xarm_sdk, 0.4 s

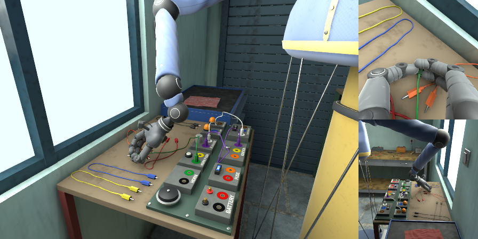R 706 -179 12, 68 -14 -72, 6 -97 25, 0, tips 0 -10 157, 15 1 155, -15 18 160. Base. Camera 600 580 453, -10 -93 -36, -99 10 1
arm.set_servo_cartesian([706.4, -178.6, 12.2, 161.1, -40.4, 16.0])
arm.set_gripper_position(0)
arm.move_thumb(0.0, -10.5, 157.1)
arm.move_index(15.2, 0.8, 155.3)
arm.move_middle(-15.2, 18.0, 159.8)
base.move(0.0, 0.0, 0.0)

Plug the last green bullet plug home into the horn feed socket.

arm.set_servo_cartesian([705.5, -178.4, 14.3, 161.3, -40.5, 15.9])
arm.move_thumb(0.0, 7.5, 145.1)
arm.move_index(15.2, -6.8, 149.7)
arm.move_middle(-15.2, -5.0, 148.8)
